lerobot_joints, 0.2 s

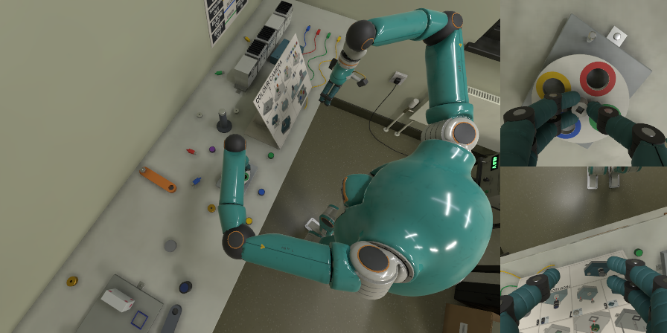R joints 115 75 -75 111 115 -96 -26, 408 -201 309, -1 0 -100, 0 100 0, 50, tips 0 -34 146, 12 33 147, -12 33 147. L joints 80 48 -61 85 -101 91 -85, 533 173 72, -1 0 -100, -72 -69 0, 6, tips 0 11 145, 12 -12 146, -12 -12 146. Torso joints 463. Base. Camera 277 417 969, 24 -30 -92, -76 -65 2
{"right_j1.pos": 115.1, "right_j2.pos": 74.7, "right_j3.pos": -74.9, "right_j4.pos": 111.2, "right_j5.pos": 114.7, "right_j6.pos": -96.4, "right_j7.pos": -26.5, "right_grip.pos": 40, "right_thumb_x.pos": 0.0, "right_thumb_y.pos": -34.2, "right_thumb_z.pos": 145.6, "right_index_x.pos": 11.5, "right_index_y.pos": 32.8, "right_index_z.pos": 146.8, "right_middle_x.pos": -11.5, "right_middle_y.pos": 32.8, "right_middle_z.pos": 146.8, "left_j1.pos": 79.6, "left_j2.pos": 48.3, "left_j3.pos": -61.4, "left_j4.pos": 84.9, "left_j5.pos": -100.7, "left_j6.pos": 90.7, "left_j7.pos": -84.9, "left_grip.pos": 5, "left_thumb_x.pos": 0.0, "left_thumb_y.pos": 11.2, "left_thumb_z.pos": 144.9, "left_index_x.pos": 11.5, "left_index_y.pos": -11.8, "left_index_z.pos": 146.1, "left_middle_x.pos": -11.5, "left_middle_y.pos": -12.5, "left_middle_z.pos": 146.3, "t1.pos": 463.1, "forward.pos": 0.0, "left.pos": 0.0, "turn_left.pos": 0.0}

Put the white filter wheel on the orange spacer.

{"right_j1.pos": 115.1, "right_j2.pos": 74.7, "right_j3.pos": -74.9, "right_j4.pos": 111.2, "right_j5.pos": 114.7, "right_j6.pos": -96.4, "right_j7.pos": -26.5, "right_grip.pos": 40, "right_thumb_x.pos": 0.0, "right_thumb_y.pos": -34.2, "right_thumb_z.pos": 145.7, "right_index_x.pos": 11.5, "right_index_y.pos": 33.1, "right_index_z.pos": 146.9, "right_middle_x.pos": -11.5, "right_middle_y.pos": 33.1, "right_middle_z.pos": 146.9, "left_j1.pos": 79.3, "left_j2.pos": 48.1, "left_j3.pos": -61.6, "left_j4.pos": 84.8, "left_j5.pos": -101.0, "left_j6.pos": 90.3, "left_j7.pos": -85.0, "left_grip.pos": 0, "left_thumb_x.pos": 0.0, "left_thumb_y.pos": -3.0, "left_thumb_z.pos": 137.9, "left_index_x.pos": 11.5, "left_index_y.pos": -0.7, "left_index_z.pos": 141.9, "left_middle_x.pos": -11.5, "left_middle_y.pos": 0.5, "left_middle_z.pos": 141.2, "t1.pos": 463.2, "forward.pos": 0.2, "left.pos": 0.1, "turn_left.pos": 0.0}
